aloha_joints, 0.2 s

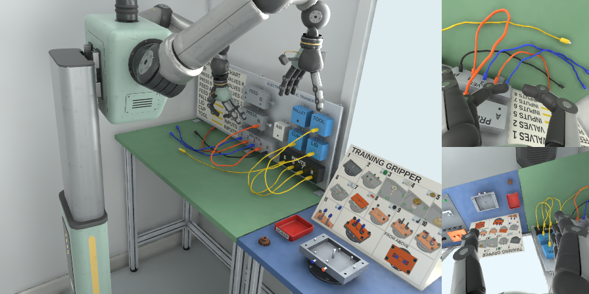R joints 151 44 -136 108 -81 39 50, 479 -312 1337, 0 0 -100, 0 100 0, 126, tips 0 -75 145, 23 74 147, 0 74 147, -23 74 147. L joints 99 45 -112 106 -72 -6 88, 535 252 1063, 13 4 -99, -47 88 -2, 21, tips 0 20 129, 23 -102 130, 0 -18 131, -23 -102 129. Torso joints 910. Base. Camera -312 -1207 1707, 46 78 -42, 88 -48 6
[1.727, 0.778, -1.958, 1.851, -1.249, -0.104, 1.544, 0.16, 0.000, 0.020, 0.129, 0.023, -0.102, 0.130, 0.000, -0.018, 0.131, -0.023, -0.102, 0.129, 2.638, 0.761, -2.371, 1.885, -1.408, 0.676, 0.876, 1.00, 0.000, -0.075, 0.145, 0.023, 0.074, 0.147, 0.000, 0.074, 0.147, -0.023, 0.074, 0.147, 0.910, 0.000, 0.000, 0.000]

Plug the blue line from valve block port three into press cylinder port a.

[1.707, 0.895, -2.003, 1.865, -1.210, -0.137, 1.603, 0.16, 0.000, 0.020, 0.128, 0.023, -0.102, 0.130, 0.000, -0.018, 0.130, -0.023, -0.103, 0.129, 2.631, 0.766, -2.372, 1.893, -1.401, 0.666, 0.884, 1.00, 0.000, -0.075, 0.145, 0.023, 0.074, 0.147, 0.000, 0.074, 0.147, -0.023, 0.074, 0.147, 0.915, 0.000, 0.000, 0.000]
